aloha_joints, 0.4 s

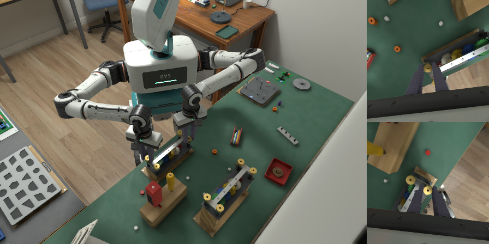R joints 107 34 -90 94 105 -98 -84, 464 -145 113, 0 0 -100, -56 -83 0, 24. L joints 123 20 -106 100 -60 82 87, 406 47 113, 0 0 -100, 23 -97 0, 23. Torso joints 222. Base. Camera 1070 -160 1029, -63 17 -76, 24 97 2
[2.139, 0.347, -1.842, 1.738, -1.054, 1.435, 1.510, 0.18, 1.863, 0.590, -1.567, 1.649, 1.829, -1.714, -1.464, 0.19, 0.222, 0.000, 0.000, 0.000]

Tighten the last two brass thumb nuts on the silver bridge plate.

[2.030, 0.368, -1.715, 1.736, -1.144, 1.529, 0.583, 0.00, 1.902, 0.591, -1.622, 1.653, 1.856, -1.678, -0.498, 0.00, 0.223, 0.000, 0.000, 0.000]
